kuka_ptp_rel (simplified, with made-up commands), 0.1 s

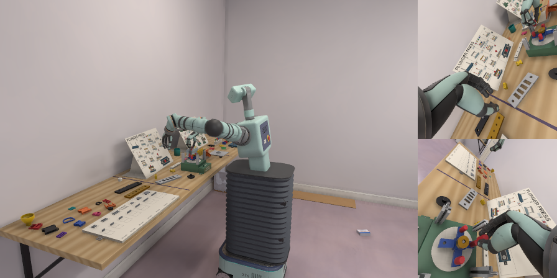R joints 72 34 -44 108 90 -94 47, 488 20 162, 0 1 -100, 54 84 1, 6, tips 13 29 104, 21 46 105, 5 48 105. L joints 119 113 -103 113 128 -61 8, 465 388 251, 0 0 -100, -88 48 -1, 23, tips 12 -22 105, 20 -57 105, 6 -57 105. Torso joints 190. Base. Camera -419 1827 687, 38 -90 -22, -92 -39 1

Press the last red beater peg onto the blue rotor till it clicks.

R: PTP_REL {A1 -0.22, A2 0.20, A3 -0.21, A4 1.43, A5 1.92, A6 -0.09, A7 -2.67}
R: GRIP(0.0)
L: GRIP(22.6)
